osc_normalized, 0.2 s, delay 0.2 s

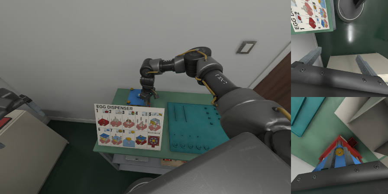R 583 -233 166, 0 0 -100, -48 88 0, 26. L 430 280 439, 0 0 -100, -71 71 0, 110. Base. Camera 125 -30 758, 63 -26 -73, -38 -93 0

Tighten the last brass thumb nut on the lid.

[0.000, 0.000, 0.000, 0.000, 0.000, 0.000, 0.70, 0.000, 0.000, 0.000, 0.000, 0.000, 0.000, -1.00, 0.000, 0.000, 0.000]
